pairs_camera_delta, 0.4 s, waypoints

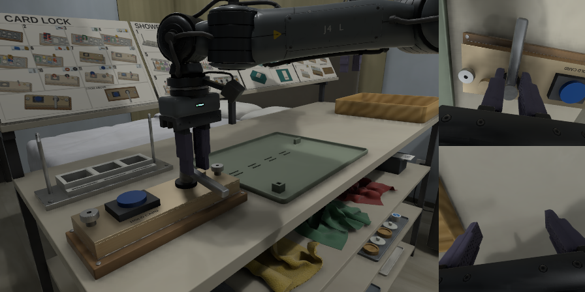R 495 -293 1074, 3 96 29, -73 22 -65, 94. L -44 33 503, 4 96 29, -73 23 -65, 24. Base. Camera 271, -3 -96 -29

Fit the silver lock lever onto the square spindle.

R: position x=+0 y=+0 z=+0 | L: position x=-17 y=-18 z=+13 rotation rx=+0.0 ry=+0.0 rz=-0.1 grip=-15 | base forward=+0 left=+0 turn_left=+0.0
